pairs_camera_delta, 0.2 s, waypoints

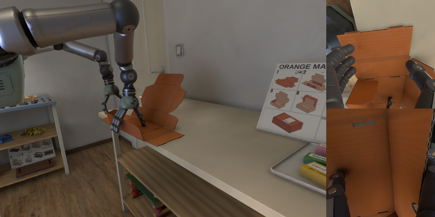R -157 83 953, -1 98 19, -82 10 -57, 126, tips 0 -75 146, 23 74 147, 0 73 147, -23 74 146. L -280 4 1189, 21 97 8, 88 -22 43, 92, tips 0 56 145, 23 -54 147, 0 -54 147, -23 -54 146. Base. Camera 326, -7 -97 -24

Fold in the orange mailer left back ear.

R: position x=+0 y=+6 z=+0 rotation rx=-0.9 ry=-0.4 rz=+1.3 grip=-10 thumb thumb_x=+0 thumb_y=+6 thumb_z=+2 index index_x=+0 index_y=-1 index_z=+0 middle middle_x=+0 middle_y=+1 middle_z=+0 ring ring_x=+0 ring_y=+0 ring_z=+0 | L: position x=+49 y=-10 z=+29 grip=-1 thumb thumb_x=+0 thumb_y=+0 thumb_z=+0 index index_x=+0 index_y=+0 index_z=+0 middle middle_x=+0 middle_y=+0 middle_z=+0 ring ring_x=+0 ring_y=+1 ring_z=+0 | base forward=+0 left=+1 turn_left=+0.0
